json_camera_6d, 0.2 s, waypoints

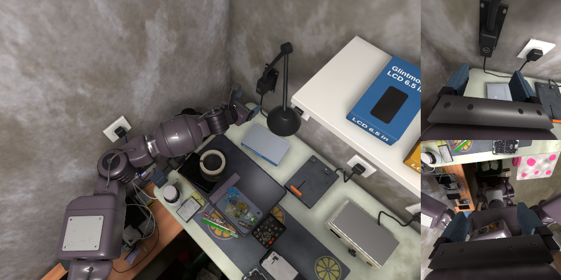R -6 329 516, 7 41 91, 75 58 -32, 94. L 135 -134 1026, 66 -44 61, 72 62 -33, 79. Camera 1125, -7 -41 -91
{"right": {"position": [-0.006, 0.329, 0.516], "rotation": [0.657, -0.705, 0.267, 0.751, 0.580, -0.315], "gripper": 0.094}, "left": {"position": [0.135, -0.134, 1.026], "rotation": [0.234, -0.655, -0.718, 0.716, 0.616, -0.328], "gripper": 0.079}}

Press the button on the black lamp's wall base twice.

{"right": {"position": [-0.006, 0.329, 0.516], "rotation": [0.657, -0.705, 0.266, 0.751, 0.580, -0.315], "gripper": 0.094}, "left": {"position": [0.134, -0.131, 1.023], "rotation": [0.236, -0.653, -0.720, 0.711, 0.620, -0.330], "gripper": 0.094}}
